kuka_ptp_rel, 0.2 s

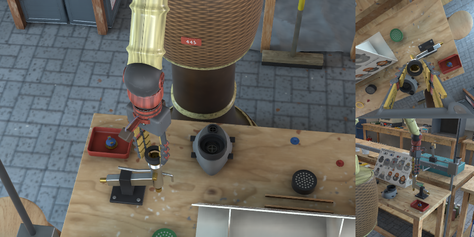R joints 1 28 36 80 1 35 -161, 632 -8 205, 0 1 -100, -35 -94 -1, 45. Torso joints 430. Camera 1411 260 1405, -59 -15 -79, -21 98 -4

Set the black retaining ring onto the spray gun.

PTP_REL {A1 0.02, A2 0.15, A3 0.08, A4 -0.05, A5 0.00, A6 -0.18, A7 -0.03}
GRIP(35.8)
